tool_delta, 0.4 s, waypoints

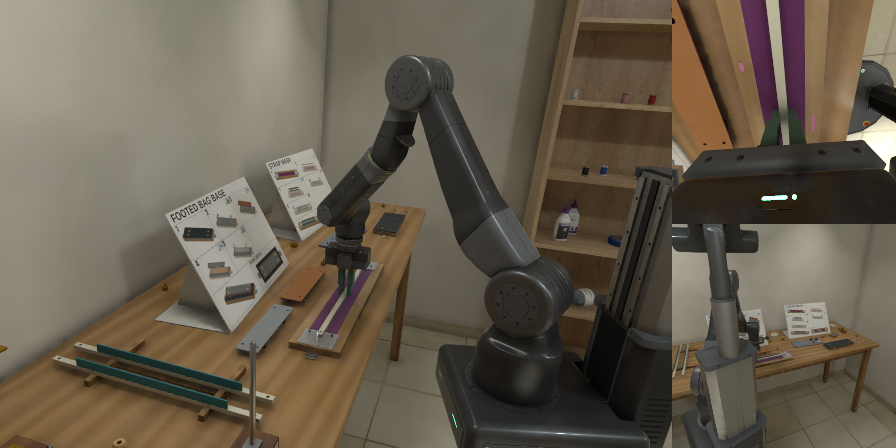R 58 534 1088, 0 100 0, 96 0 -28, 11. Base. Camera 571, 2 31 95, 100 -6 0

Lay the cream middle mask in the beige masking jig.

R500500502501500500515 B500500500
